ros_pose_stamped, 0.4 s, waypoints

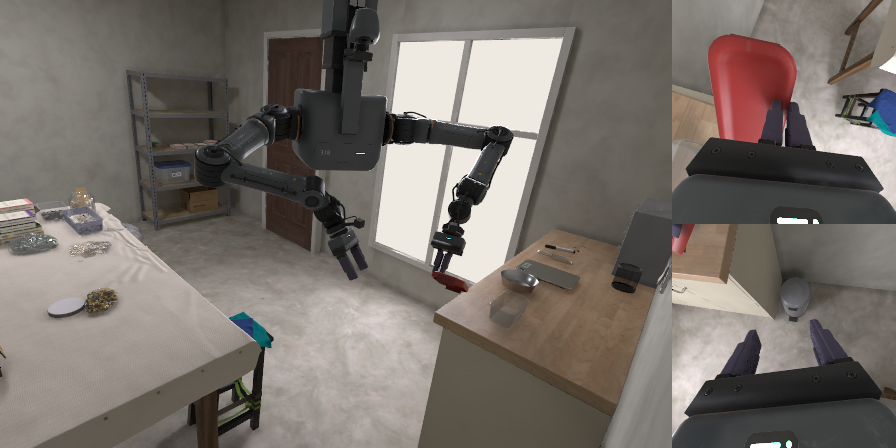R 430 -39 302, 39 42 -82, 74 -68 0, 70. L 464 221 296, 35 -42 -84, -76 -65 0, 11. Base. Camera 1364 -424 814, -89 29 -34, 28 96 8
right_pose: {position: {x: 0.4298, y: -0.0388, z: 0.3017}, orientation: {x: -0.873, y: -0.383, z: -0.276, w: 0.120}}
right_gripper: {position: 0.0697}
left_pose: {position: {x: 0.4645, y: 0.2213, z: 0.2960}, orientation: {x: 0.870, y: -0.403, z: 0.255, w: 0.120}}
left_gripper: {position: 0.0109}
base: {forward: 0.0000, left: 0.0000, turn_left: 0.000}

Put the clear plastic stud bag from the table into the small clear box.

right_pose: {position: {x: 0.4293, y: -0.0382, z: 0.3015}, orientation: {x: -0.873, y: -0.383, z: -0.276, w: 0.120}}
left_pose: {position: {x: 0.4639, y: 0.2218, z: 0.2962}, orientation: {x: 0.870, y: -0.403, z: 0.256, w: 0.120}}
left_gripper: {position: 0.0002}
base: {forward: -0.0910, left: -0.0707, turn_left: -0.229}
